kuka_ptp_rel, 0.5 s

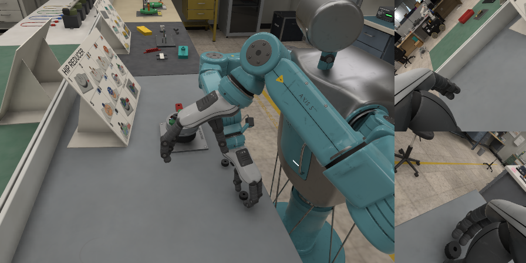R joints 108 -7 -90 83 105 -55 -21, 402 197 868, 0 0 -100, -29 96 0, 33, tips 15 23 124, 24 71 125, 6 71 125. L joints 125 52 -72 111 80 -97 57, 541 232 1061, 1 0 -100, -100 0 -1, 96, tips 15 12 123, 21 -106 124, 4 -106 125. Torso joints 156. Base. Camera 620 642 1409, -16 -80 -58, -99 17 3

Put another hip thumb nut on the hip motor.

R: GRIP(15.4)
R: SET_thumb({thumb_x 0.2, thumb_y 6.1, thumb_z 0.0})
R: SET_index({index_x 0.0, index_y -8.1, index_z 0.0})
R: SET_middle({middle_x 0.0, middle_y -7.5, middle_z 0.0})
